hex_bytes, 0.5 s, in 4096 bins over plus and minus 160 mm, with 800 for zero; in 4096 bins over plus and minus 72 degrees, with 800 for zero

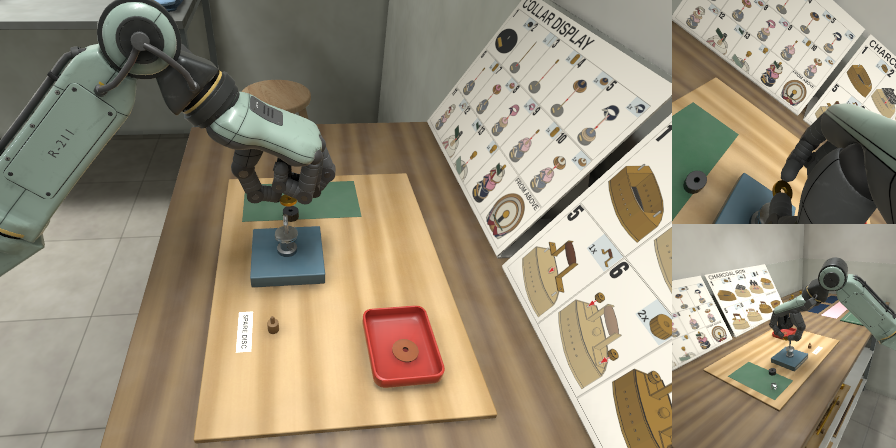R -50 376 486, 6 100 1, 99 -6 10, 8, tips 23 36 129, 24 71 131, 8 54 75, -14 51 67. Camera 480, 2 65 76, 100 -3 0

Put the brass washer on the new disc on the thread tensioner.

74E7BB7FD800800800FFF800800800800800800800800800800800800
